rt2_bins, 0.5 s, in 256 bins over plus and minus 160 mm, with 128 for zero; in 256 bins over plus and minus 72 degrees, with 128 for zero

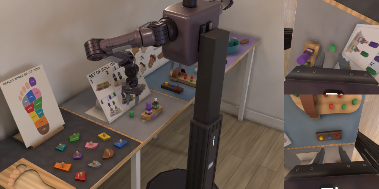R 284 -235 152, -3 26 -97, -99 -10 0, 46. L 272 189 92, -1 0 -100, 92 39 0, 42. Base. Camera -953 1505 1196, 57 -65 -50, -75 -66 0

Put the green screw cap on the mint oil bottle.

0 128 128 128 128 128 128 148 128 131 108 128 128 149 157 128 128 128
